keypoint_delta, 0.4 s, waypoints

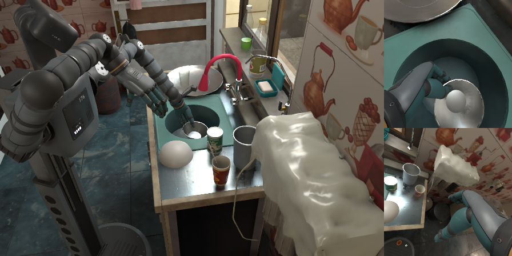R -153 559 775, 0 100 0, 95 0 -31, 96, tips 15 -12 123, 21 106 124, 4 106 125, -13 107 122, -28 104 102. L -21 997 1220, 43 81 -41, 5 -47 -88, 0, tips 15 -42 124, 20 -53 126, 4 -52 124, -11 -44 120, -27 -49 110. Camera 1763, -2 64 77, 100 3 0

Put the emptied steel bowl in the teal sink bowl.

R499500500501500500501500500 L502572497500503502500505510t502465480i499525487m501510495r500502499l500500500
